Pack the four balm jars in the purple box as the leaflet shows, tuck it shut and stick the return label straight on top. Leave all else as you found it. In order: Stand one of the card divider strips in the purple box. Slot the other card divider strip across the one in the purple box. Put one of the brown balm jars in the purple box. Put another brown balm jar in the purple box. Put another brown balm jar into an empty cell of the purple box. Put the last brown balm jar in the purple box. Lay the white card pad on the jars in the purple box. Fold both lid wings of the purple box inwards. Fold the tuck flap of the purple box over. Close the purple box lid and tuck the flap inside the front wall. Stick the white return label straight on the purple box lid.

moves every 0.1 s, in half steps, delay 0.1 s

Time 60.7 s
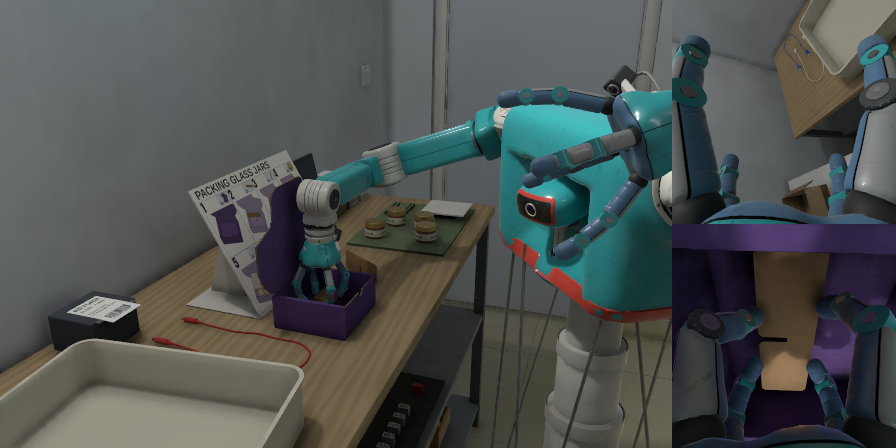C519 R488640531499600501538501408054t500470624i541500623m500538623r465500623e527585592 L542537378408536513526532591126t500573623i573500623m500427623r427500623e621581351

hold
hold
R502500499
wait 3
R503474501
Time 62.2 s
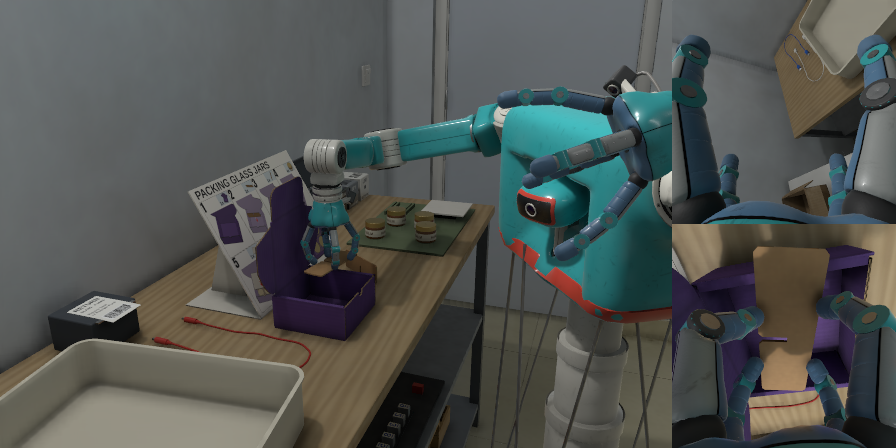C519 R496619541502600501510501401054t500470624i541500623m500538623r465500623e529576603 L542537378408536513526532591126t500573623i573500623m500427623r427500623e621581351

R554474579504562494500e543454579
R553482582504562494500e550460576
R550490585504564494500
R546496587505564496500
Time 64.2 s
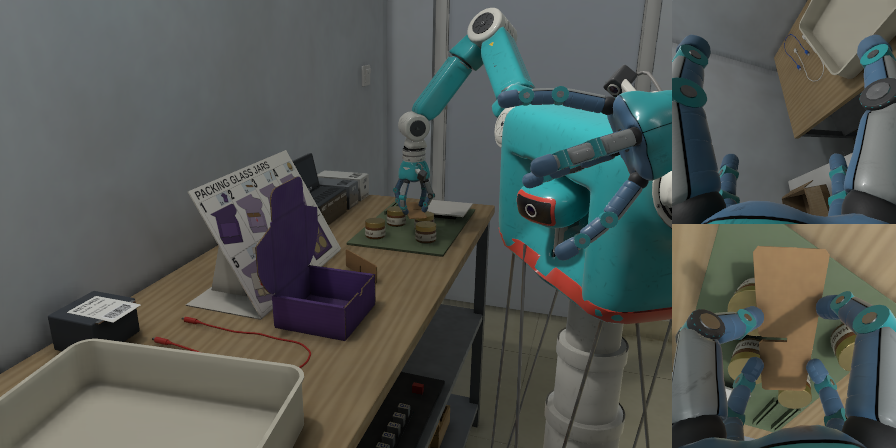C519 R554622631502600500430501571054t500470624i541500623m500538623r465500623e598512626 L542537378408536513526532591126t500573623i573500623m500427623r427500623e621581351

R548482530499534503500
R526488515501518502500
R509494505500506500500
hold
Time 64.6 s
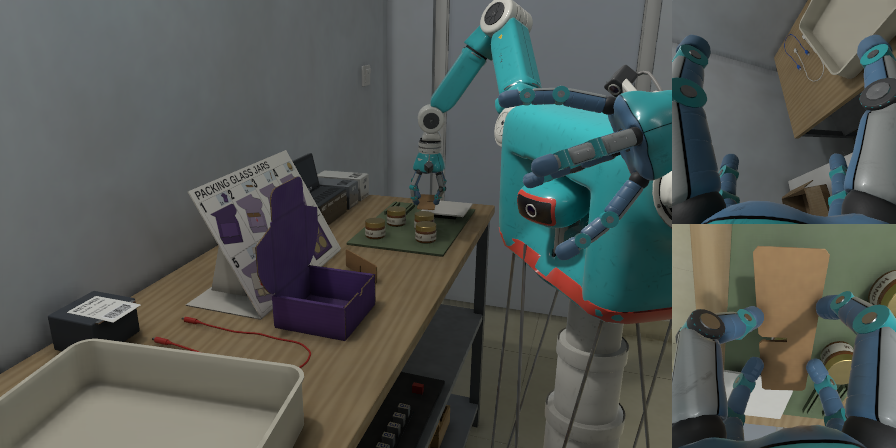C519 R560620635500600500443500582054t500470624i541500623m500538623r465500623e602508623 L542537378408536513526532591126t500573623i573500623m500427623r427500623e621581351

hold
R506518498500496500500
R510538498500494500500
R510544498
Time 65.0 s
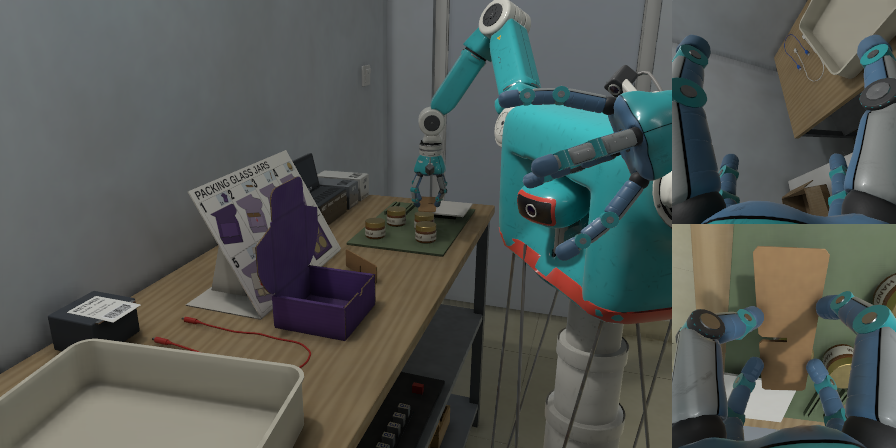C519 R561624634500600500441500581054t500470624i541500623m500538623r465500623e600510625 L542537377408536513526532591126t500573623i573500623m500427623r427500623e621581351

R510540498500496500500
R508532499
R504522500
R502516499
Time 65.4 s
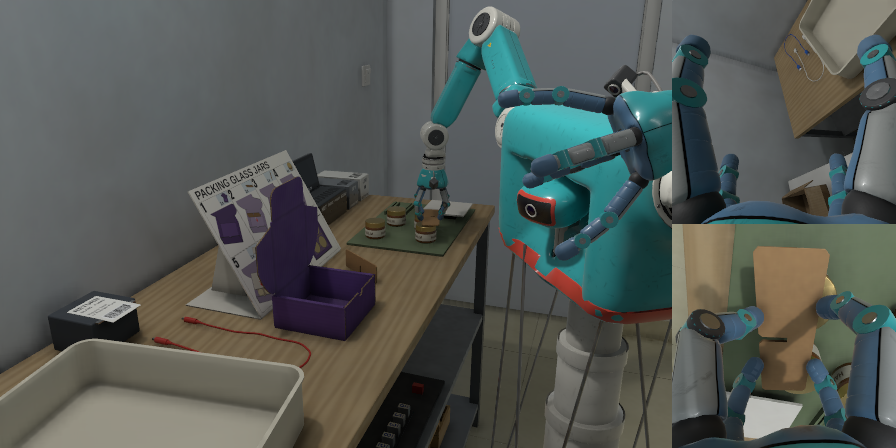C519 R563631634500600500440500580054t500470624i541500623m500538623r465500623e596514628 L542537378408536513526532591126t500573623i573500623m500427623r427500623e621581351

R502516499
R500508500
hold
hold
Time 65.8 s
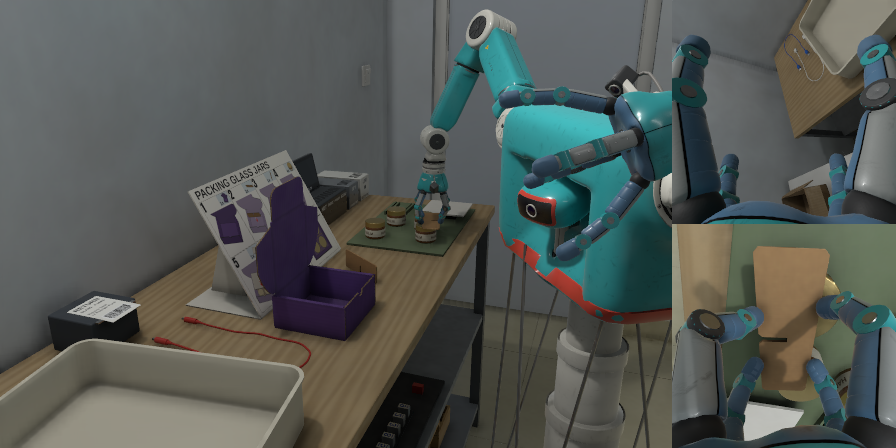C519 R563633634500600500440500580054t500470624i541500623m500538623r465500623e594515629 L542537377408536513526532591126t500573623i573500623m500427623r427500623e621581351

hold
Rt500511496
Rt500506498i488500498m500489498r509500498
Rt500495499i496500499m500498499r500500499
R500504500t500488500i501500500m500504500r493500500
Rt500487500i502500500m500505500r492500500
Rt500488500i504500500m500506500r492500500
Rt500495500m500504500
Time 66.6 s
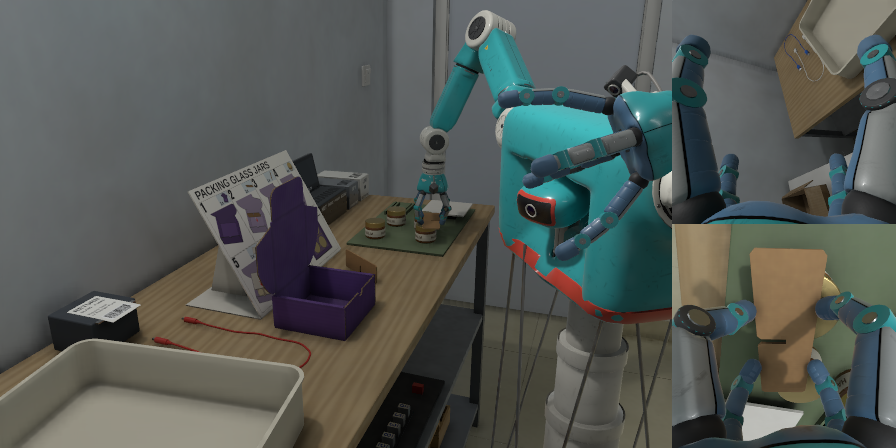C519 R563633634500600500440500580068t500459623i540500623m500541623r459500623e594515629 L542537378408536513526532591126t500573623i573500623m500427623r427500623e621581351

Rt500499500m500501500r498500500
Rt500501500i504500501r501500500
Rr501500500
Rt500501500i504500501
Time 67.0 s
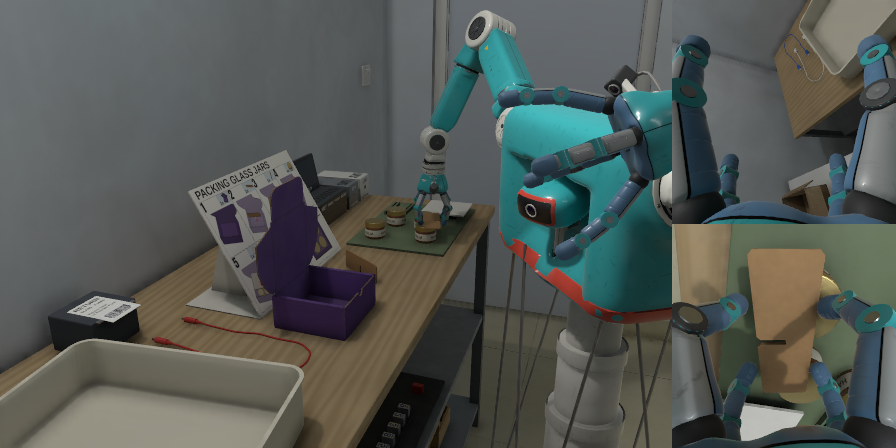C519 R563634634500600500440500580073t500457623i542500623m500543623r457500623e594515629 L542537378408536513526532591126t500573623i573500623m500427623r427500623e621581351

Ri504500501
hold
hold
hold
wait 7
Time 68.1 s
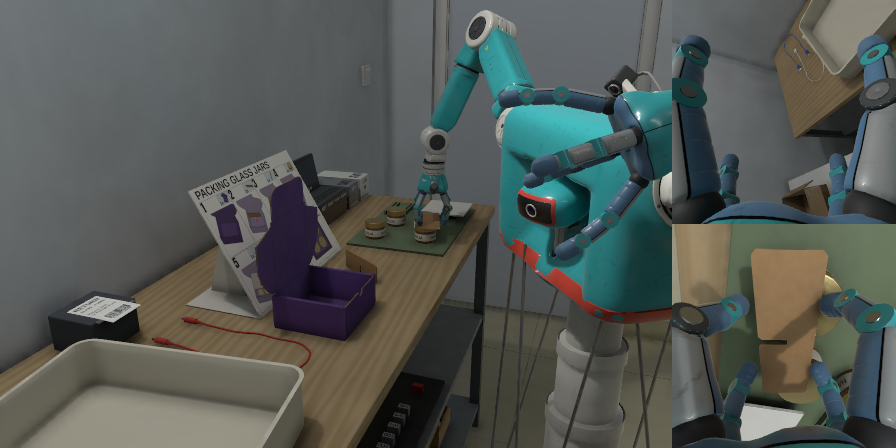C519 R563633634500600500440500580072t500457623i544500623m500543623r457500623e594515629 L542537377408536513526532591126t500573623i573500623m500427623r427500623e621581351

hold
hold
Ri501500501
hold
hold
hold
hold
Ri500500501
Ri500500501
Ri499500500
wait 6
R501496502
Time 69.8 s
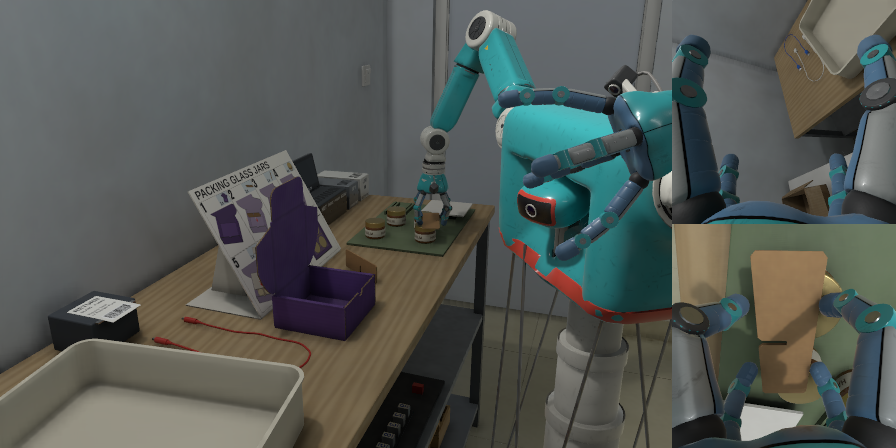C519 R563633634500600500440500580072t500457623i543500623m500543623r457500623e594515629 L542537377408536513526532591126t500573623i573500623m500427623r427500623e621581351

R501478502
R501458502502500499500
R508450503505498507500
R515456509507496517500
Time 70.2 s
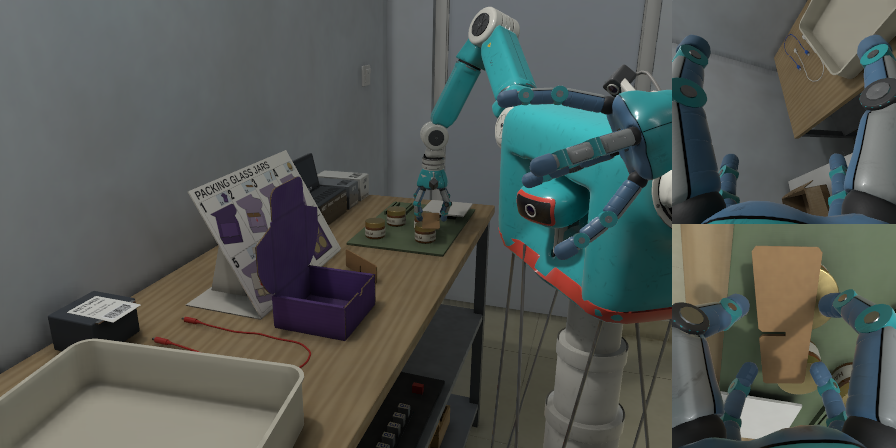C519 R563628634499600501440499580072t500457623i543500623m500543623r457500623e599510625 L542537378408536513526532591126t500573623i573500623m500427623r427500623e621581351

R525480518511494526500
R532504523516490532500
R533510521514490531500
R529508516511492526500e436494493
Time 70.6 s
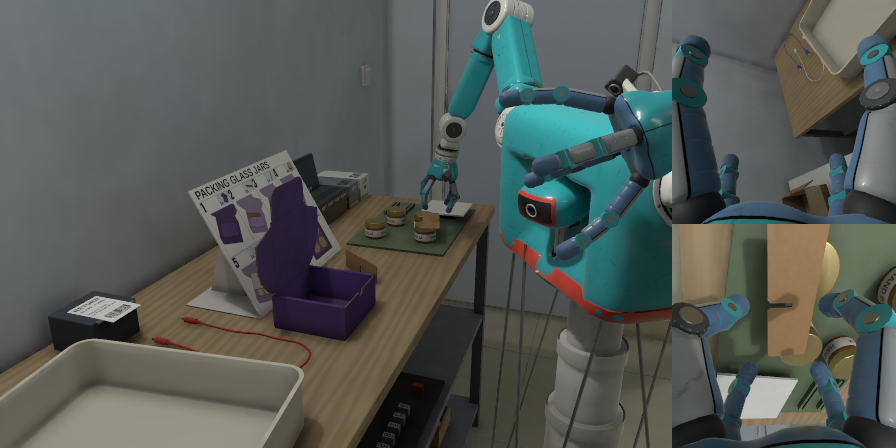C519 R568625638479597509437479575072t500457623i543500623m500543623r457500623e599505620 L542537378408536513526533591126t500573623i573500623m500427623r427500623e621581351

R527506517512494523500e441506504
R539508525514494527500e475522522
R555508531514490533500
R575504537516488537500
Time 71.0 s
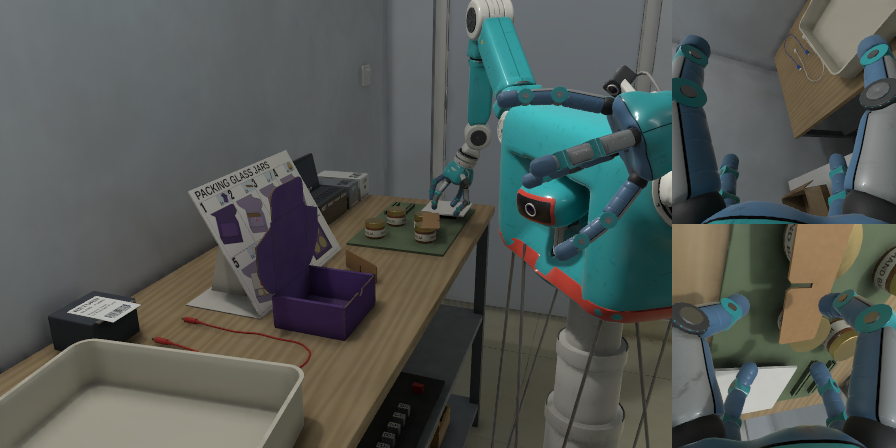C519 R575627643460590516440460569072t500457623i543500623m500543623r457500623e592509624 L541537377408536513526532591126t500573623i573500623m500427623r427500623e621581351

R591496539512490538500
R595484524501488539500
R590470502492486536500
R546478480484486533500
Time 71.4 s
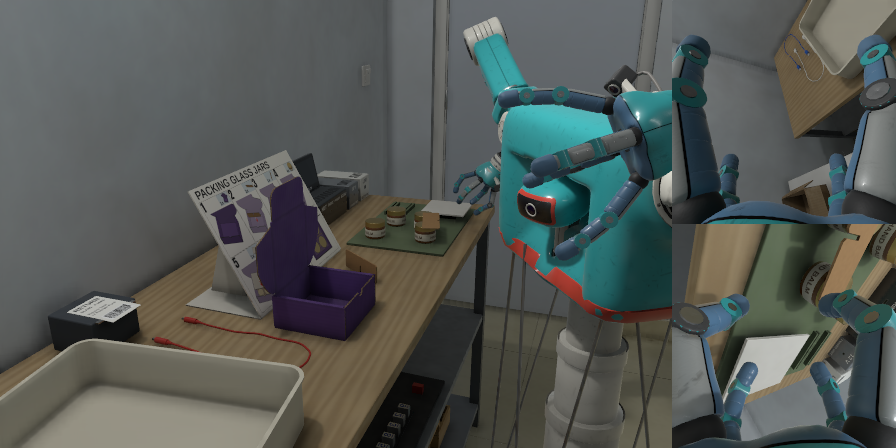C519 R594625649435574515448441562072t500457623i543500623m500543623r457500623e593525636 L542537378408536513526532591126t500573623i573500623m500427623r427500623e621581351

R487500464479484533500
R456518464479484533500
R451524473478486534500
R456524480478488534500
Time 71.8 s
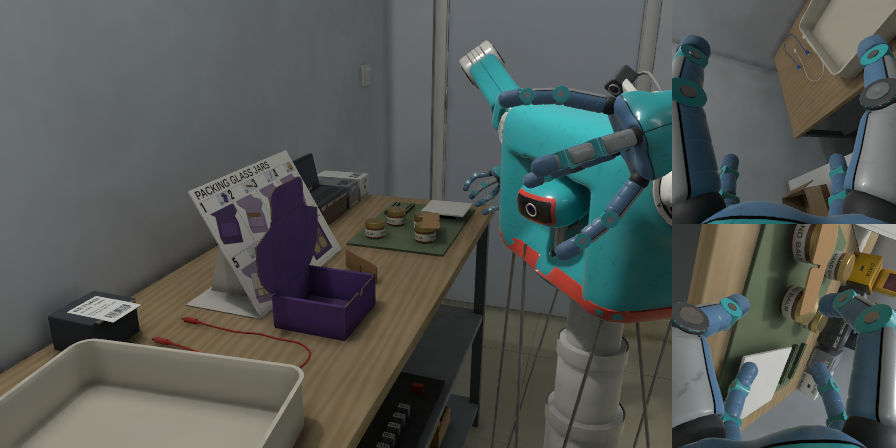C519 R592626642418557497455439566072t500457623i543500623m500543623r457500623e593539641 L542537378408536513526532591126t500573623i573500623m500427623r427500623e621581351

R461522484480490535500
R469518485485492531500
R478514490488496523500
R487508495493498514500
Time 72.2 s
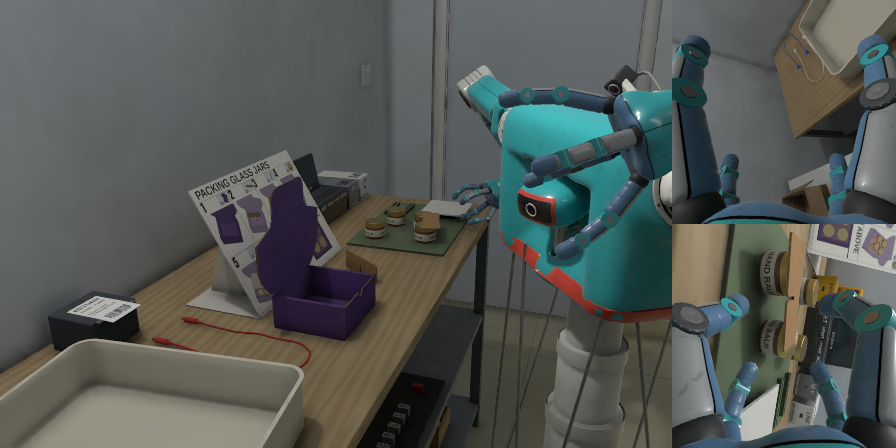C519 R584630638407534484465439571072t500457623i543500623m500543623r457500623e593553644 L542537378408536513526532591126t500573623i573500623m500427623r427500623e621581351

hold
hold
R492500501500502500500t500502500i498500500m500498500r502500500
R482504503t500510500i490500500m500490500r510500500
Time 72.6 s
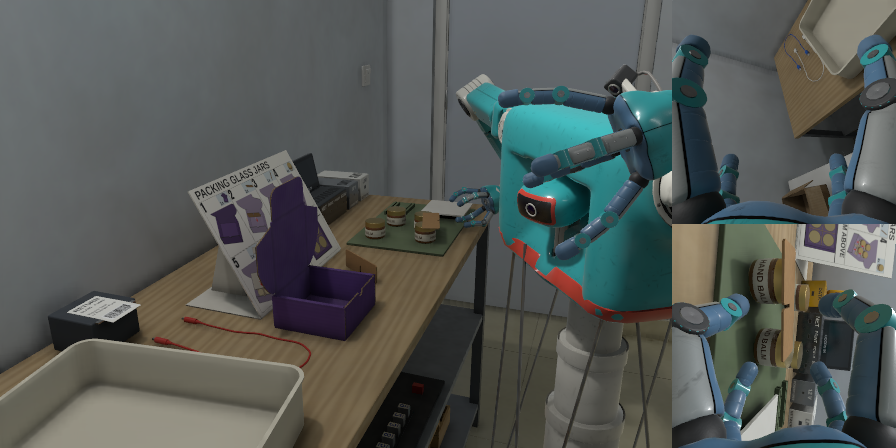C519 R582631638406530483468439572072t500457623i543500623m500543623r457500623e592554644 L542537378408536513526532591126t500573623i573500623m500427623r427500623e621581351

R477506503t500512500i488500500m500488500r512500500
R479506502500502500500t500512500i488500500m500488500r512500500
R479508502t500512500i487500500m500488500r512500500
R479508502498502501500t500512500i487500500m500488500r512500500
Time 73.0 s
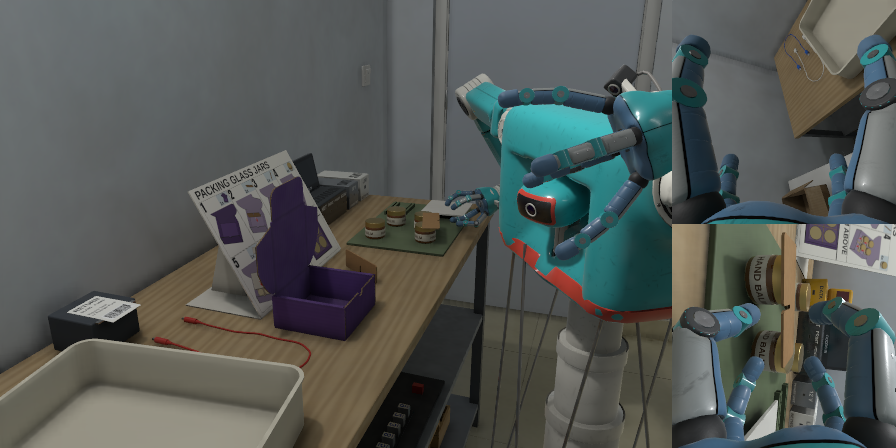C519 R578633638406530484469439573048t500470623i531500624m500531623r469500623e592554644 L542537378408536513526532591126t500573623i573500623m500427623r427500623e621581351

R479506502t500504499i494500498m500495499r505500499
R479506502500502500500t500515494i479500490m500479491r521500491
R480504504t500502499i498500499m500497499r503500499
R482504503t500512495i484500493m500484493r516500493
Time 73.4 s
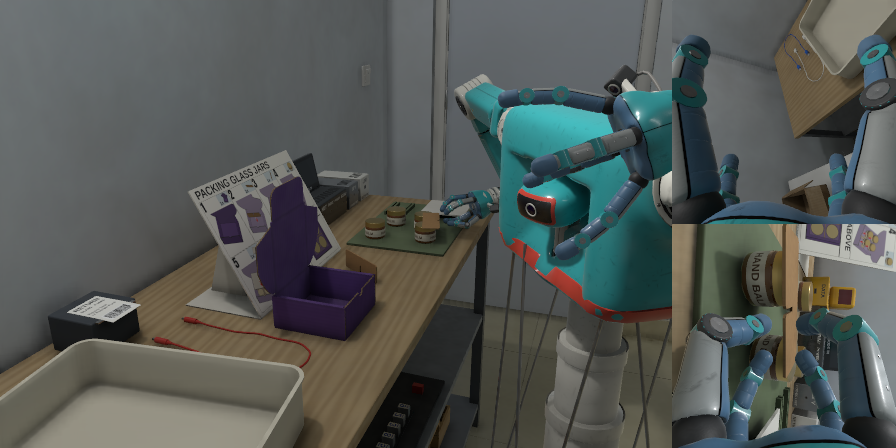C519 R573635639406529485470440574019t500483621i515500619m500516620r484500620e591554644 L542537378408536513526532591126t500573623i573500623m500427623r427500623e621581351

R484504503t500496503i506500504m500505504r495500504
R484502503t500504499i494500498m500494498r506500498
R484502503t500494504i509500505m500508505r492500505
R486502504m500506503r494500503
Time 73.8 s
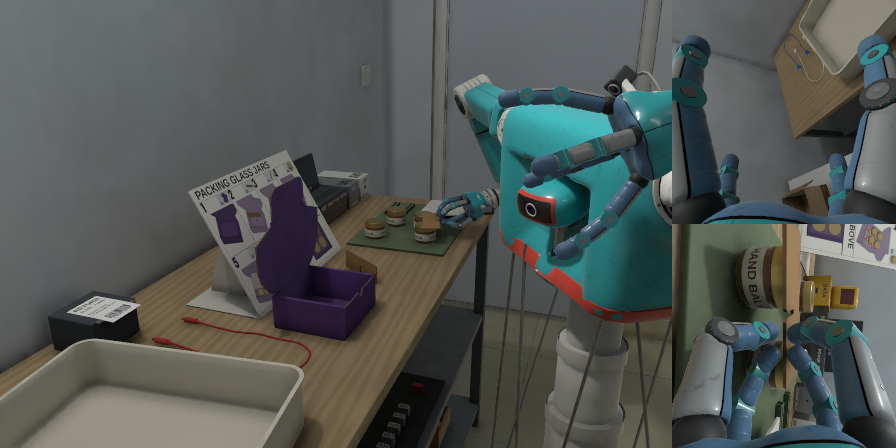C519 R569636640406529485470440574014t500485621i513500620m500513620r487500620e590554644 L542537378408536513526532591126t500573623i573500623m500427623r427500623e621581351

R486502504t500495502
R486502502
R489500500
hold
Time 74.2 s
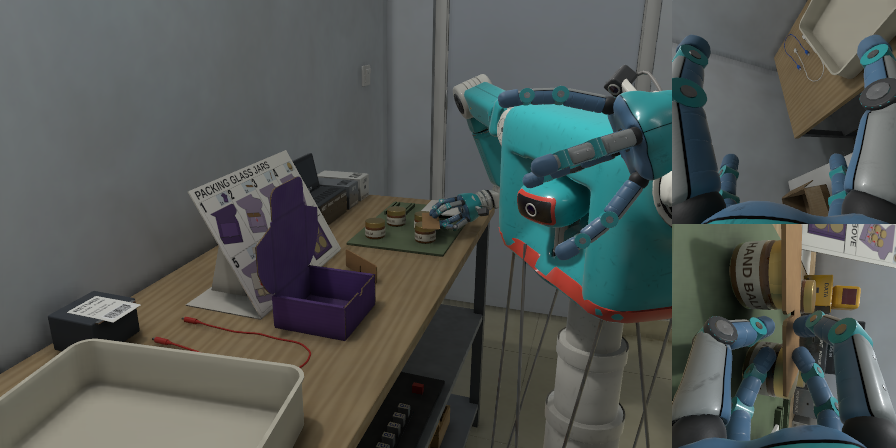C519 R566637640406529485470440574025t500481623i519500623m500519623r481500623e590554644 L542537378408536513526532591126t500573623i573500623m500427623r427500623e621581351

hold
hold
R497498503500498500500t500505500i495500500m500495500r505500500
R495498504500494500500
R494498502t500505500i494500500m500499500r505500500
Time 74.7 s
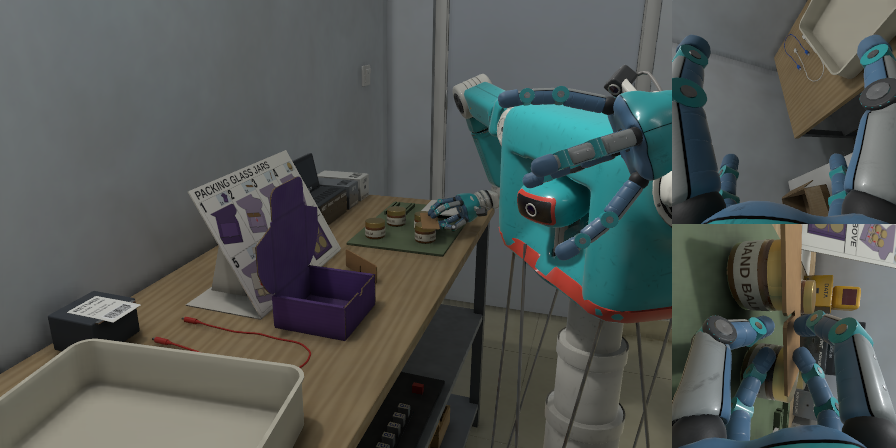C519 R565637641406529484469440573022t500483623i518500624m500518624r482500623e590553644 L542537378408536513526532591126t500573623i573500623m500427623r427500623e621581351

Rt500505500i494500500r505500500
Rt500505500i494500500r505500500
Rt500505500i499500499r505500500
Rt500505500r506500500
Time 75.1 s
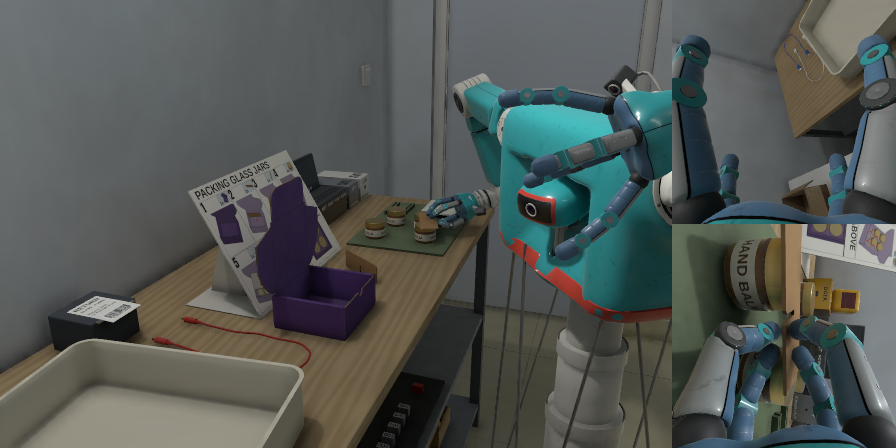C519 R565636641406529483468439573016t500489623i514500625m500518624r488500623e590553644 L542537378408536513526532591126t500573623i573500623m500427623r427500623e621581351

Rt500505500r506500500
Rt500505500r506500500
Rt500503499i498500499m500498499r504500499
Rt500503497i493500497m500493497r506500496
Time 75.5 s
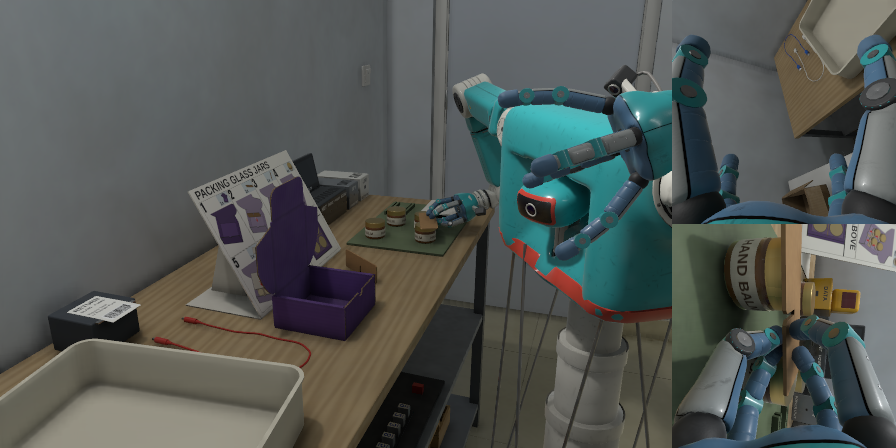C519 R565637641406529483468440573011t500493623i514500623m500518623r493500624e590553644 L542537378408536513526532591126t500573623i573500623m500427623r427500623e621581351

Rt500508494i486500493m500486494r514500491
Rt500510493i483500491m500483492r516500489
Rt500512493i482500490m500482491r518500488
R503498501t500514491i479500487m500479488r521500485
R502486499t500516490i477500485m500478486r522500483
R502476499t500516489i477500484m500477485r523500482
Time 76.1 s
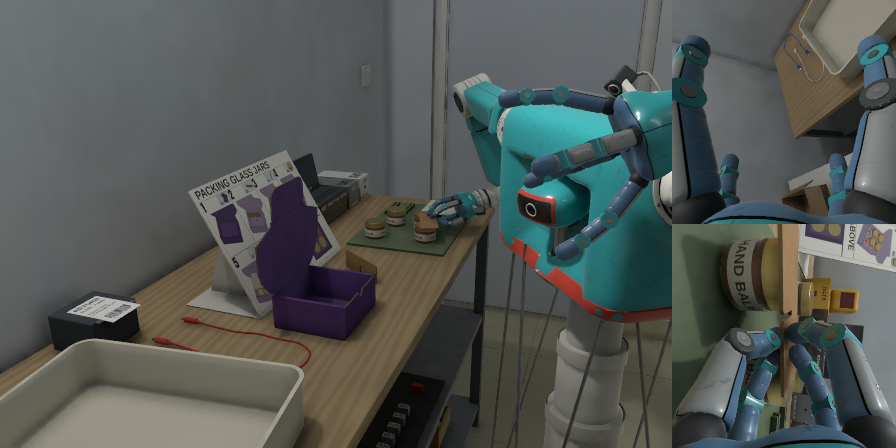C519 R565635641406529483468439573005t500494622i511500622m500512621r494500623e590552644 L542537378408536513526532591126t500573623i573500623m500427623r427500623e621581351

R502470499i478500485m500481488
R502468499499498498500t500514491i483500488m500487492r520500485
R500468500t500511493i486500492m500491495r517500489
R500472500i486499492
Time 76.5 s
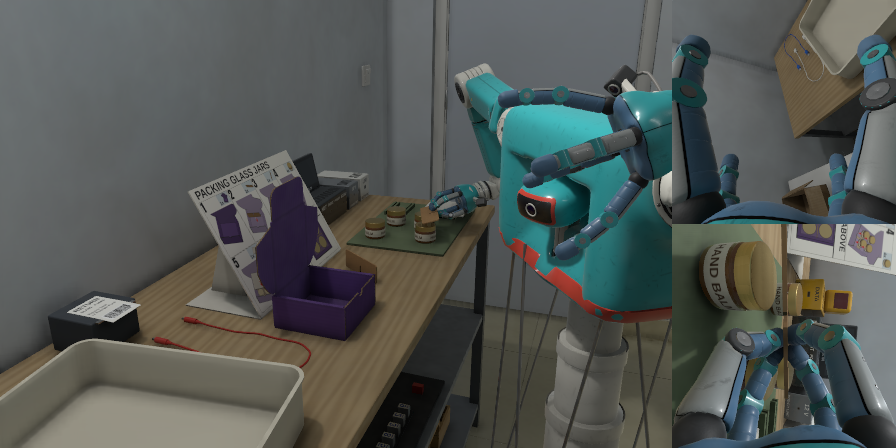C519 R565629640406530482467440573003t500494622i510500622m500511621r494500622e590545643 L542537378408536513526532591126t500573623i573500623m500427623r427500623e621581351

R500482500i486499491r517500489
Ri486499491
Ri486499491
Ri486498491
R497496497499500498500i486498491m500491495r517499488
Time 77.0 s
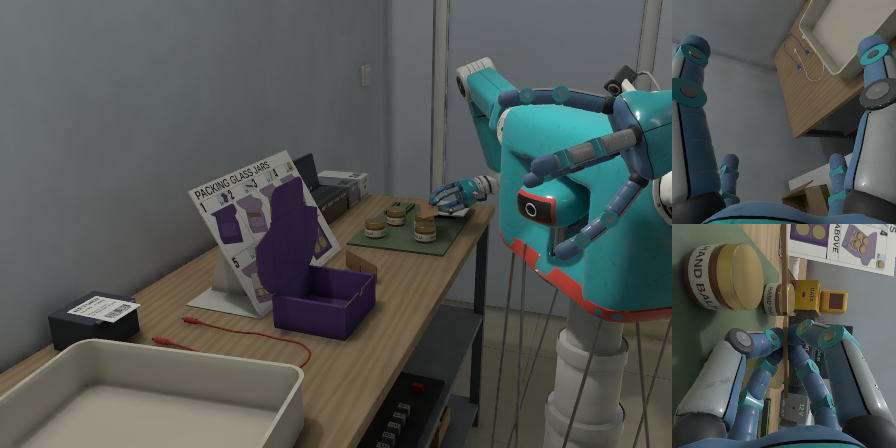C519 R565627640406530482467440573003t500494622i510500622m500511621r494500622e591543642 L542537378408536513526532591126t500573623i573500623m500427623r427500623e621581351

R475482487494498492500i486498491r517499488
R448466477489496485500i486498492r517499489
R428456466485494480500i486498491
R418450457484492479500i486497491m500492496
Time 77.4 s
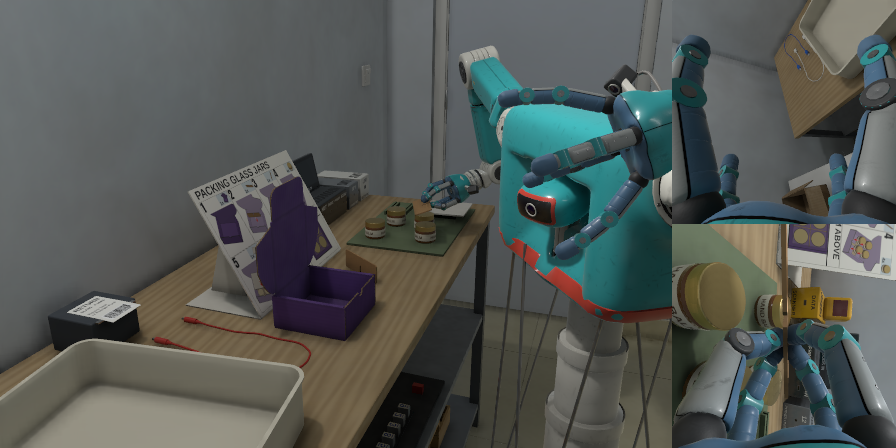C519 R555621635410537477459449576003t500494622i510500622m500511621r494500622e592530638 L542537378408536513526532591126t500573623i573500623m500427623r427500623e621581351

R416450451484492479500i486497491
R417452449484494479500t500512493i486497491
R418454446485496480500i486497491
R420456441486496482500i486496491
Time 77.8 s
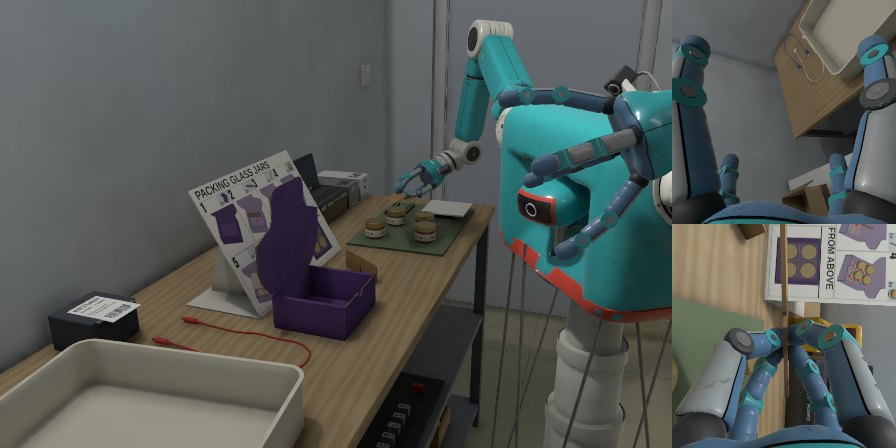C519 R536611624418548468449466579004t500494622i510500622m500511621r494500622e595516630 L542537378408536513526532591126t500573623i573500623m500427623r427500623e621581351

R422460436486496482500i486496491
R426466430488498481500t500512492i486496491
R430472424489500481500i486496491
R434476418490500482500i486495491
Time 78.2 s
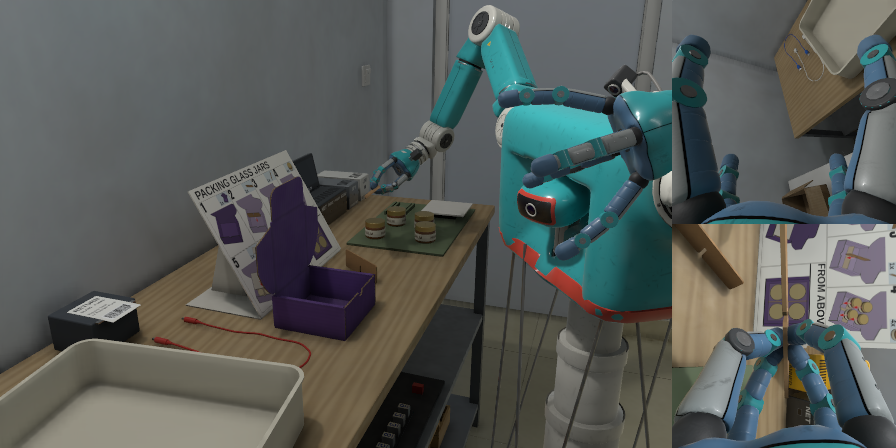C519 R520605608426556462444481580004t500494622i510500622m500511621r494500622e595512627 L542537378408536513526532591126t500573623i573500623m500427623r427500623e621581351

R439484413492500482500i486495491m499492496
R446492416492500482500i486495491m499492496
R464496437495502485500i486495491m499492496
R483498461498502490500i486494491m499492496e495536524
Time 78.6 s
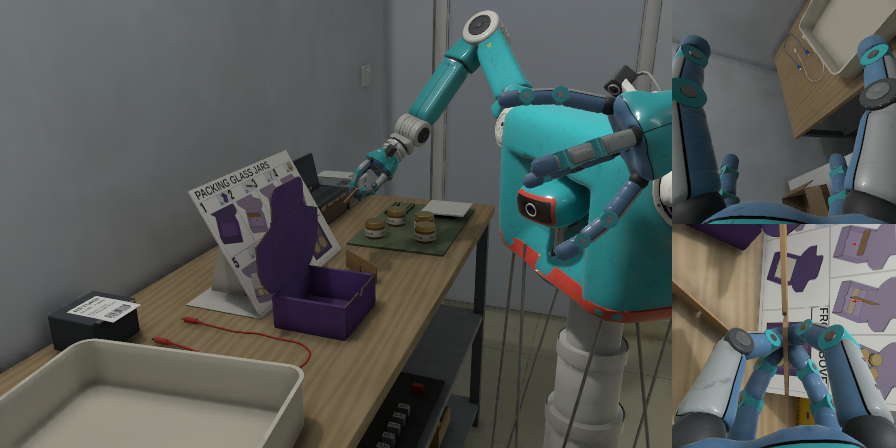C519 R508603591434563459443492582004t500494622i510500622m500511621r494500622e592518631 L542537378408536513526532591126t500573623i573500623m500427623r427500623e621581351

R490500472499500492500i486494491m499492496e505548531
R490502472499500492500i485494491m499492496e499550529
R486502469499500494500i485494491m499492496e487540521
R485500471499500494500i485494491m499492496e480530513
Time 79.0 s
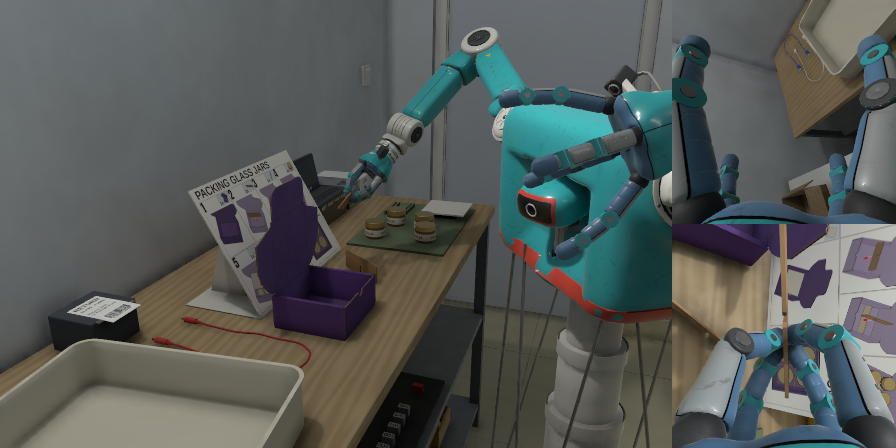C519 R506604585438567459442496582004t500494622i510500622m500511621r494500622e591527636 L542537378408536513526532591126t500573623i573500623m500427623r427500623e621581351

R484504457497502488500i485493491m499493496e464536513
R475510428498504479500i485493491m499493496
R468516407499506472500i485493491m499493497
R467522399501506467500t500513492i485493491m499493497
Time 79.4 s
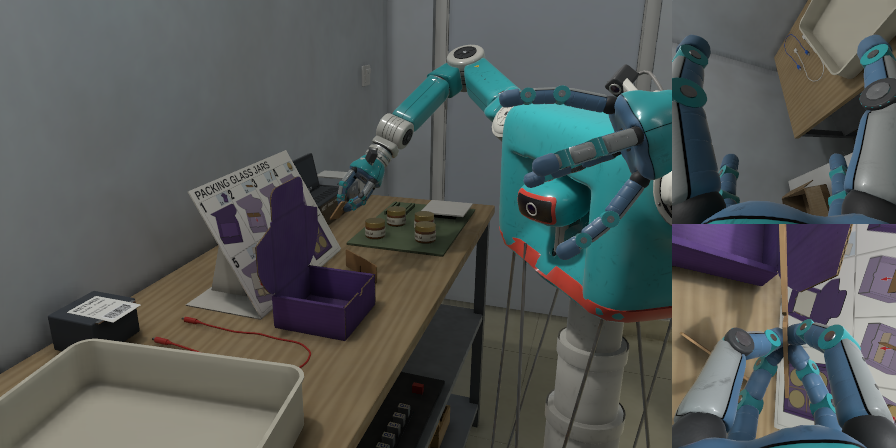C519 R501606570447574460445506583004t500494622i510500622m500511621r494500622e577541639 L542537378408536513526532591126t500573623i573500623m500427623r427500623e621581351

R472526399502506464500i485493491m499493497
R476528399506508463500i485493491m499493497
R479528402509508459500i485493491m499493497
R480528408509508459500i485492491m499493497
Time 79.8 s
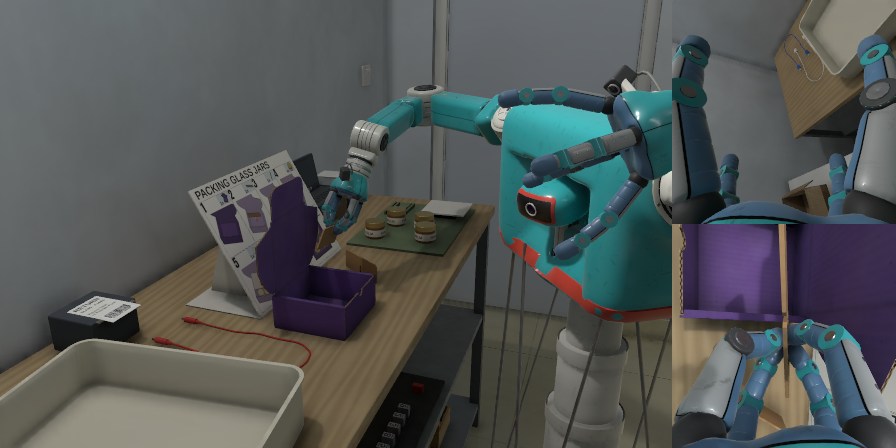C519 R495613548468588465453517587004t500494622i510500622m500511622r494500622e549560629 L542537378408536513526532591126t500573623i573500623m500427623r427500623e621581351

R485526419508508464500i485492491m499493497
R489520439509508470500i485492491m499493497
R495512463507506482500i485492491m499493497
R500504485503502492500i485492491m499494497
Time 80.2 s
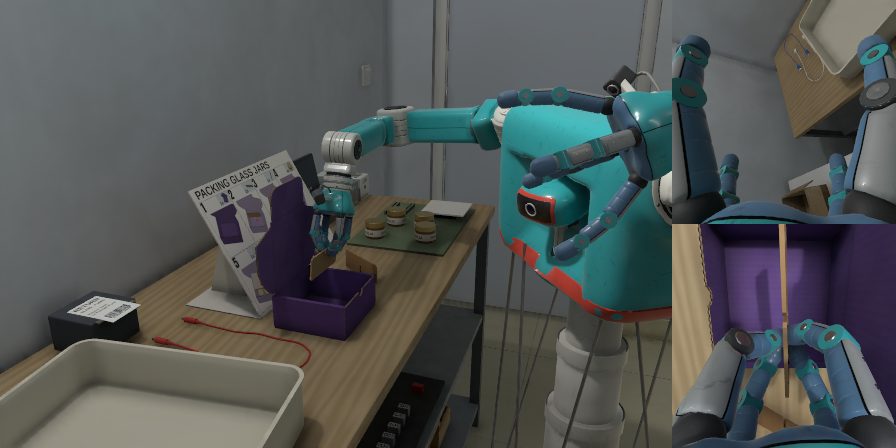C519 R492618535487595472462521590004t500494622i510500622m500511622r494500622e534567613 L542537377408536513526532591126t500573623i573500623m500427623r427500623e621581351

Ri485492491m499494497
Ri486492491m499494497
Ri486492491m499494497
R501508497498502501500i486492491m499494497
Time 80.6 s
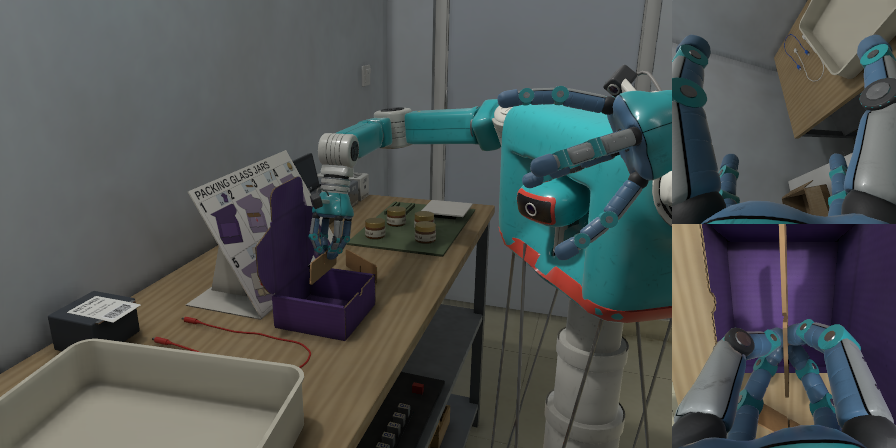C519 R493618535488595472463521590004t500494622i510500622m500511622r494500622e534567613 L542537378408536513526532591126t500573623i573500623m500427623r427500623e621581351

R501528493497504499500i486492491m499494497
R500544491497504497500i486492491m499494497
R499548494499504498500i486492491m499494497e500524496
R501550497i486492491m499494497e500520496
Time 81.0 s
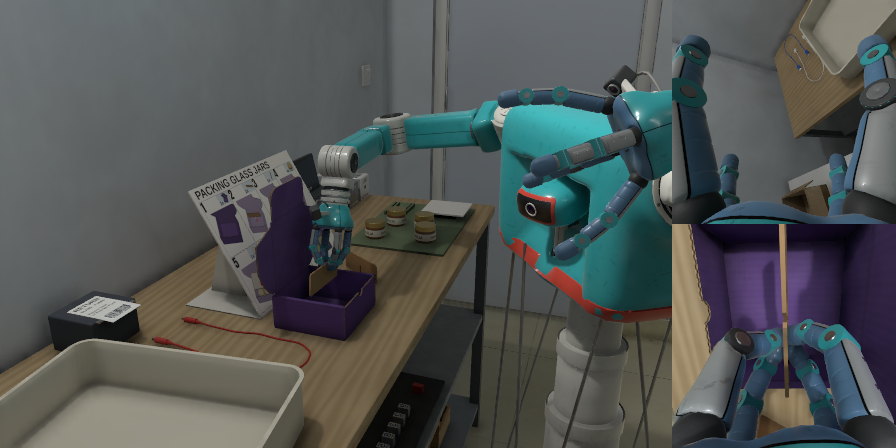C519 R492627533488595471466523591004t500494622i510500622m500511622r494500622e534572612 L542537378408536513526532591126t500573623i573500623m500427623r427500623e621581351

R502548499500502500500i486492491m499494497
R500540500i486492491m499494497
R502530499i486492491m499494497
R502520499i486492491m499494497
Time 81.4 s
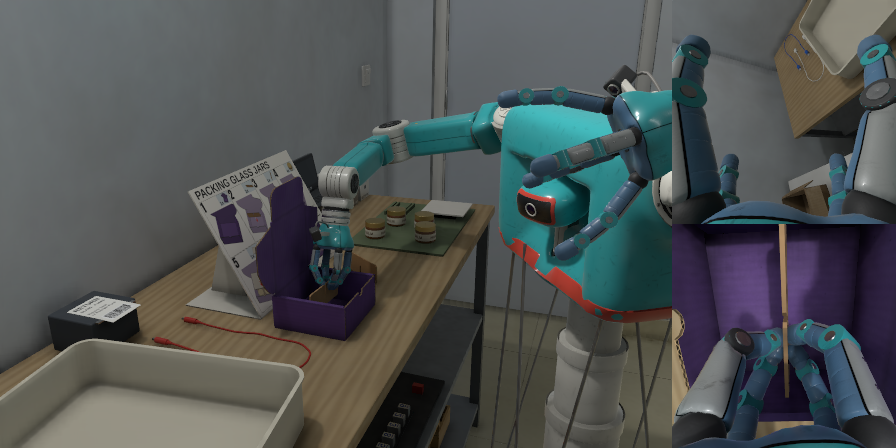C519 R493636533488595471466523591004t500494622i510500622m500511622r494500622e534576611 L542537378408536513526532591126t500573623i573500623m500427623r427500623e621581351

R500516500i486492491m499494497
R501512502i486492491m499494497
Ri486492491m499494497
Ri486492491m499494497
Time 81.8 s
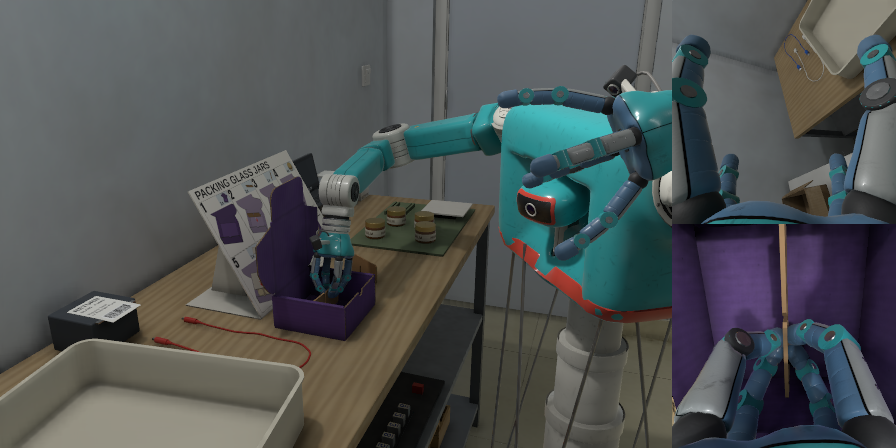C519 R493639533488595471466523591004t500494622i510500622m500511622r494500622e534578610 L542537378408536513526532591126t500573623i573500623m500427623r427500623e621581351

Ri486492491m499494497
Ri486492491m499494497
Ri486492491m499494497
Ri486492491m499494497
Ri486492491m499494497
R500496500t500513491i486492491m499494497
Ri486492491m499494497
Ri486492491m498494497
Ri486492491m498494497
Rt500511493i488496493m499495497r514500491
Rt500504498i496497498m500498499r506500497
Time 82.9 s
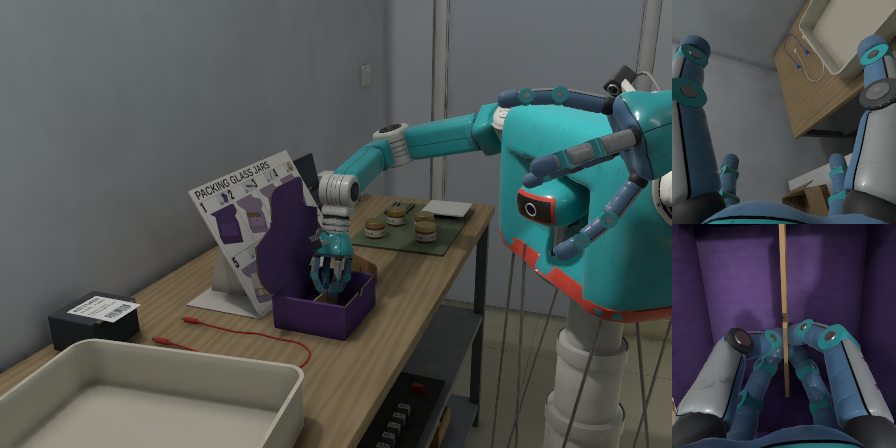C519 R492639533488595471466523591004t500494622i510500622m500511622r494500622e534578610 L542537378408536513526532591126t500573623i573500623m500427623r427500623e621581351

Rt500499500i501500500m500501500r499500500
Rt500498500i502500500m500502500r498500500
Rt500497500i503500500m500503500r497500500
Rt500497499i504500499m500504500r497500499
